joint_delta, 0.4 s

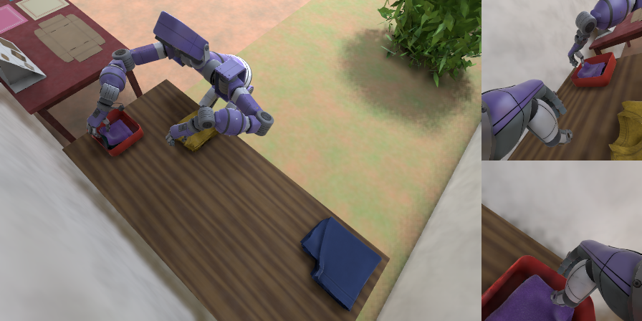R joints 125 28 -76 80 50 -73 52, 719 -96 103, 17 0 -99, 99 1 17, 34, tips 15 22 124, 21 71 125, 4 71 125, -13 72 122. L joints 131 79 -66 114 104 -66 -1, 505 258 192, 16 -13 -98, -76 61 -21, 32, tips 15 -24 124, 21 -70 125, 4 -71 125, -12 -71 122. Torso joints 249. Base. Camera 787 838 1196, -36 -26 -89, -68 74 6

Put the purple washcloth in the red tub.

R572514515540557427499499t500501500i500500500m500500500r500500499 L504499502499501496501499t500501500i500500500m500500500r500500500 T498 B500500500
